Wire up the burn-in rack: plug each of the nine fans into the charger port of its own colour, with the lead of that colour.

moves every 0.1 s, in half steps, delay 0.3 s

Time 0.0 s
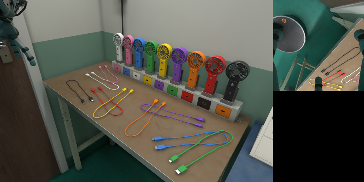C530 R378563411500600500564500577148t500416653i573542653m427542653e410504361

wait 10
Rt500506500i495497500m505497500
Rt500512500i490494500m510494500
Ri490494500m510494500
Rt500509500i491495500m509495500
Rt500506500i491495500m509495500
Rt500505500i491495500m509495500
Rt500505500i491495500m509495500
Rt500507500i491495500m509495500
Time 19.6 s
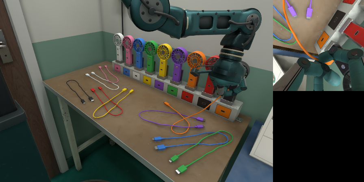C530 R577578371527593527562462568015t500529604i508505633m492504633e507509359

R500546500e501542501
R500542500e500542500
R500542500e500542500
R500540500e500542500
R500540500e500542500
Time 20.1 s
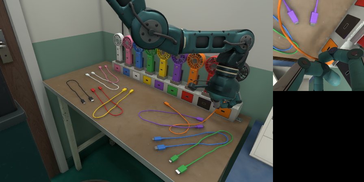C530 R577591371527593527562462568015t500529604i508505633m492504633e508520359

R500540500e500542500
R500542500e500542500
R500536500e500542500
R500526500e497542500
Re497526500
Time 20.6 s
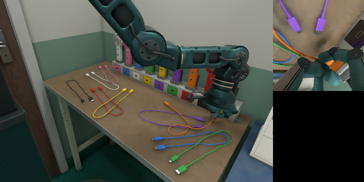C530 R577603371527593527562462568015t500529604i508505633m492504633e508533359

hold
R500500500
hold
hold
R506496503
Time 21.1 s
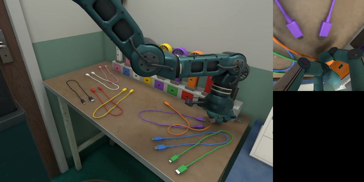C530 R577607371527593527562462568015t500529604i508505633m492504633e507539359

R508492506500500497500
R511488506502500496500
R510490505
R511492506501500499500
R507498507501500499500
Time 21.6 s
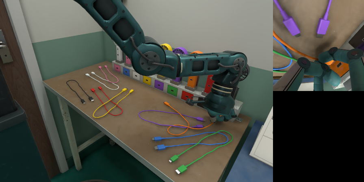C530 R578606372528592527562461568015t500529604i508505633m492504633e508538359

R504502507
R506502506
R506500506
R504498504
R504500504
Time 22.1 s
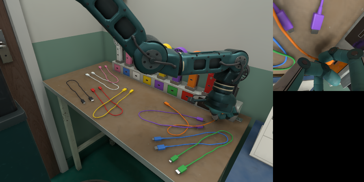C530 R580605374529592528562460568015t500529604i508505633m492504633e509537360

R506500506
R510500510
R514500515
R518500519
R522498523t500500502
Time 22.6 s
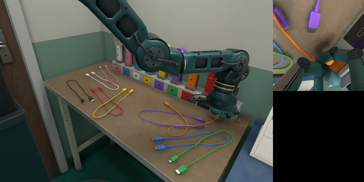C530 R581605374529592528562460568015t500529604i508505633m492504633e511536360

R521496522
R514498514
R506498506t500500499
R500498500t500500498
R497498500
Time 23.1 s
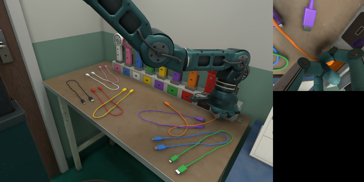C530 R582605376528592528562460568015t500529606i508505632m492504632e513533362

R499498499
hold
hold
hold
Rt500500502i505503506m495503506
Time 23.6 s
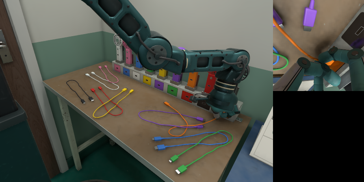C530 R582605376529591528561460568015t500529604i508505633m492504632e512535361

Ri515509510m485509510
hold
Rt500500499i516509509m484509509
Rt500500498i507504506m492504506
Ri496498503m504498503
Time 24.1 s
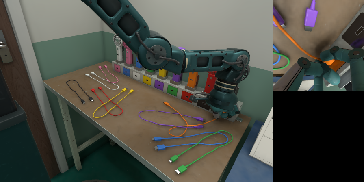C530 R582604375529592528562460568025t500529606i514508639m486508638e512535361

Ri492495503m508495503
Rt500500501i492495502m508495502
Ri495497503m505497503
Rt500500502i499499504m501499504
Ri501501504m499501504
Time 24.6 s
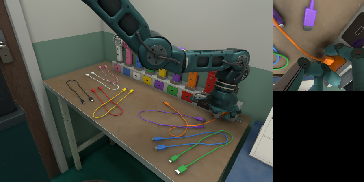C530 R582605376529591528561460568032t500529604i519511647m481511647e512535361

Ri502501503m498501503
R497496500t500490512i514508500m486508500
R496482498t500463528i513507490m487507490
R494468494t500456528i508505484m492505484
R489460486503500497500i502501487m498501487
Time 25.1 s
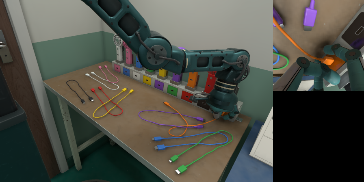C530 R582604376529591528561460568031t500529606i519511652m481511652e512535361

R478460477507500493500i495497493m505497493
R468462467515500486500t500492501i492495498m508495498
R464464462519500482500t500490500i490494499m511494499
R470474468516500485500t500494500i490494500m510494500
R479484478512498489500t500502500i495497500m504497500
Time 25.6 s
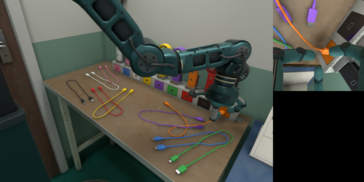C530 R579596372532589531560455566033t500484636i525515637m475515637e507539359

R490494490i496498500m503498500
Rt500504500
Rt500499500i498499499m502499499
Rt500503498i493496496m507496496
R500498500t500501500i499499499m501499499
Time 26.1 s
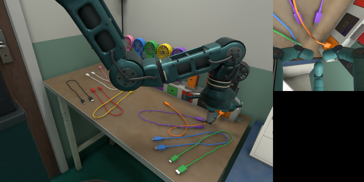C530 R573590366541582541554443561019t500482636i515509637m485509637e495547353

R500490500t500504498i495497497m505497497e501492499
R500478500t500500501i503502502m497502502e500478500
R503462500t500500501e500462500
R500452500e501456499
R500444500e501456499
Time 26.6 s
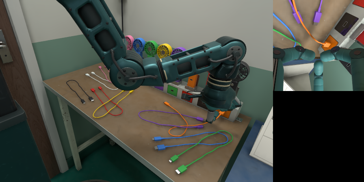C530 R574589366540582541554443561010t500484635i511506634m489506634e495546353

R500450500e501458499
R500458500e500458500
R500462500e499458499
R500460500e499458499
R499460501e499458499
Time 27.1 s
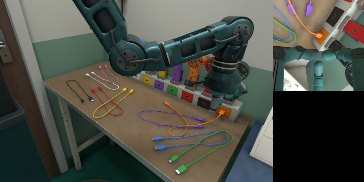C530 R574577366540582541554443561016t500484636i514508636m486508636e496536353

R499458501e499458499
R500460500e499458499
R500470500e497460500
Re497476500
hold
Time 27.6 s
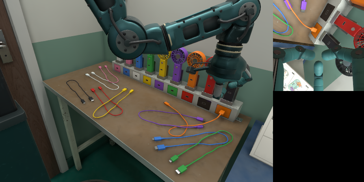C530 R574565367540582541554443561016t500484636i514508636m486508636e496522353

hold
hold
hold
R497504503500508500500
R491510505500514500500
R486520511500524503500
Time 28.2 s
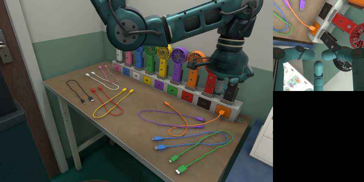C530 R574563367540582541555443561016t500484636i514508636m486508636e495520353

R483526517498532504500
R475536521497542506500
R471540525497548506500
R471544525498552507500
R472544526498552507500
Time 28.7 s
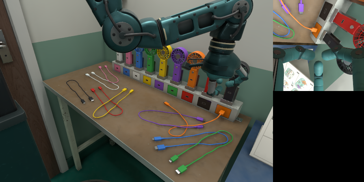C530 R571567368545583533565444552016t500484636i514508636m486508636e492521354

R472544526500552508500
R471544525501552507500
R473542523501554507500
R472544523501554507500
R474542525503552506500
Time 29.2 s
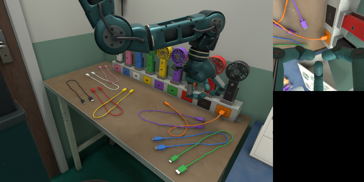C530 R564579374550586510584449519016t500484636i514508636m486508636e486523358

R475542523503550506500
R478534518503540506500
R484524512504530504500
R490516510503520503500
R493510507501514501500
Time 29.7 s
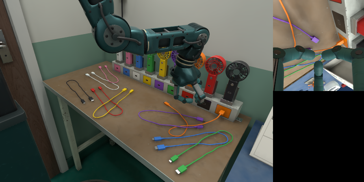C530 R557590380544589488586454477016t500484636i514508636m486508636e484524362

R497504503
hold
hold
hold
hold
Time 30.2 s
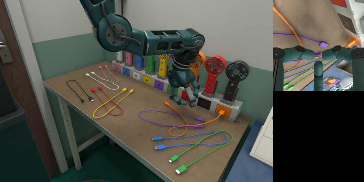C530 R554594382539590482581456461016t500484636i514508636m486508636e485523363

Rt500509508
R500500500t500512504
Rt500519494
Rt500523483
Rt500522481
Rt500519481
Rt500517482
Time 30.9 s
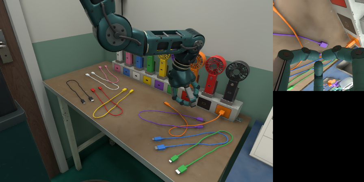C530 R554594382540590482581457462008t500496640i514508636m486508636e485523363

Rt500513484
Rt500508490
hold
hold
R504508499500502500500
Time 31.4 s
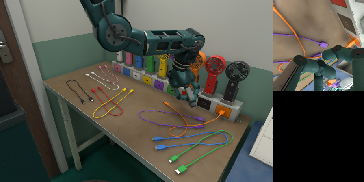C530 R554594382540590482581457462023t500526611i514508636m486508636e485523363

R507516496
R511526495500504500500
R514534495500504500500t500500498
R516542493500504500500
R517542495500504500500
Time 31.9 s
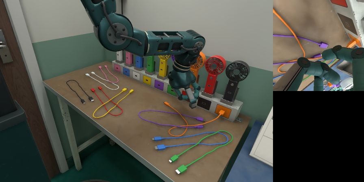C530 R555596382539590481581457461025t500529607i514508636m486508636e486523363

R513536496
R509528497
R503522497t500500501
R500516497t500500502
R503510497
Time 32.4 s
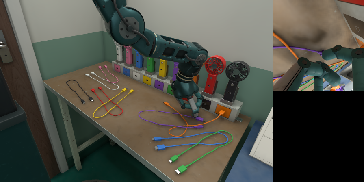C530 R559606380539590480580457458025t500529604i514508636m486508636e494519365

R506506497
R509502497
R507502496t500500498
hold
hold
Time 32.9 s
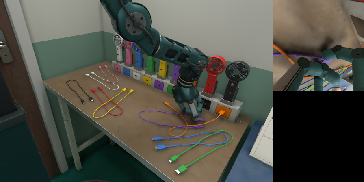C530 R560610380539590480580457458025t500529606i514508636m486508636e497517366

hold
Ri492495502m508495502
Rt500500501i487492489m513493490
Rt500500502i487492488m513492488
Ri487492487m513492487
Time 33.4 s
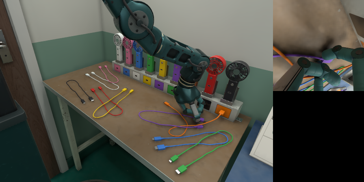C530 R561610379539590480580457458025t500529604i514508637m486508636e499516366

Ri488493487m513493487
Ri488493487m512493487
Rt500500498
Rm512493488
hold
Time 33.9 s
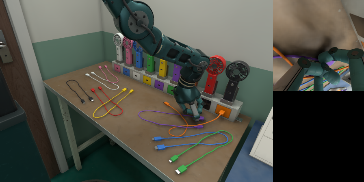C530 R561610379539590480580457458015t500529606i508505632m492505632e499516366

hold
R500496500
R500490500
R499482501
R496474504500498500500
R490460510500492500500
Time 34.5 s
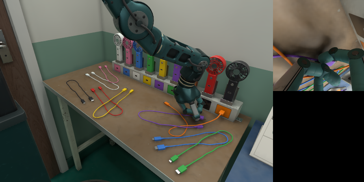C530 R561609379538590480580457458015t500529604i508505631m492505631e498517366

R478448518500482500500
R458452531500468503500
R441464545500454503500
R434480552501448504500
R432490553501446504500
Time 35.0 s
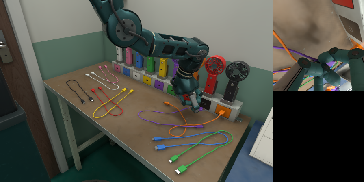C530 R557600382540590484583457465015t500529605i508505631m492505631e491521364

R432496553500446506500
R434500552498446504500
R435502553500448503500
R435502553500448503500
R434506552498448504500
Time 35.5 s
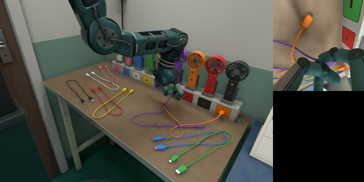C530 R540596396540592503592460507015t500529604i508505631m492505631e477526363

R435510553498446504500
R438518556498446504500
R446526559498450504500
R472530557500462503500
R494532549500476503500
